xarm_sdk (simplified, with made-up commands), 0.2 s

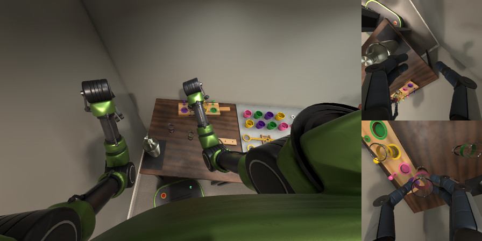R 576 -234 187, -1 1 -100, -79 61 1, 32, tips 0 -25 145, 12 25 147, -12 23 147. L 536 200 322, 1 0 -100, 90 43 1, 56, tips 0 37 146, 12 -35 146, -12 -35 146. Base. Head -15 60. Camera 99 -18 885, 48 -13 -87, -27 -96 0
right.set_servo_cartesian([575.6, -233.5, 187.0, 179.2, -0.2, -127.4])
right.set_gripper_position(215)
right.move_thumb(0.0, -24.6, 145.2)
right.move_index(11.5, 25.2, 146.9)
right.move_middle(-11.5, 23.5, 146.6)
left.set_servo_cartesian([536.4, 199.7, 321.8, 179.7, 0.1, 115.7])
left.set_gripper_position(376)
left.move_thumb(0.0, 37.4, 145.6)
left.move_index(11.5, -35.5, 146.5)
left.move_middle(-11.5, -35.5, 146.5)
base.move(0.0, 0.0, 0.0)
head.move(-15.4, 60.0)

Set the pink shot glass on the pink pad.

right.set_servo_cartesian([623.4, -264.2, 153.1, 179.6, -0.1, -129.9])
right.set_gripper_position(114)
right.move_thumb(0.0, -15.0, 142.5)
right.move_index(11.5, 17.2, 144.9)
right.move_middle(-11.5, 16.6, 144.7)
left.set_servo_cartesian([536.3, 199.6, 321.8, 179.7, 0.1, 115.7])
left.set_gripper_position(377)
left.move_thumb(0.0, 37.4, 144.9)
left.move_index(11.5, -36.4, 146.4)
left.move_middle(-11.5, -36.4, 146.4)
